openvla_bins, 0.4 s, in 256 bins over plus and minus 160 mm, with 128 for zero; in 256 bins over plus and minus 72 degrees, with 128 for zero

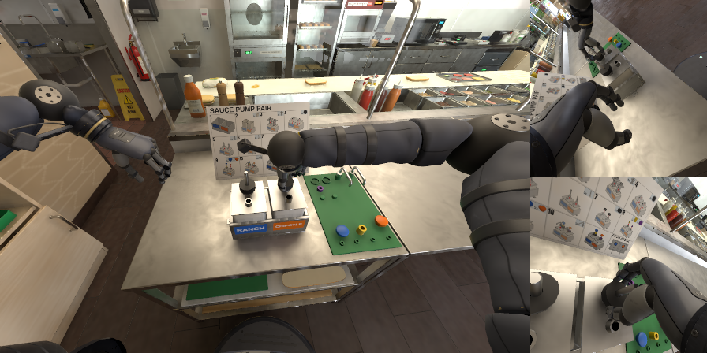R 64 15 549, 0 71 70, 35 -66 67, 43, tips 15 18 124, 24 76 126, 6 76 126, -10 43 56, -22 42 51. L -300 4 464, 0 72 70, -100 3 -3, 44, tips 15 -17 124, 23 -76 126, 6 -77 125, -10 -40 66, -21 -39 59. Base. Camera 562, 0 -71 -71

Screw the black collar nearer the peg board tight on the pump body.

128 127 127 128 128 128 136 129 116 129 128 136 129 128 136 129 128 128 128 128 128 128 128 128 128 128 128 128 117 128 128 128 128 128 128 128 128 128 128 128 128 128 128 128 128 128 128
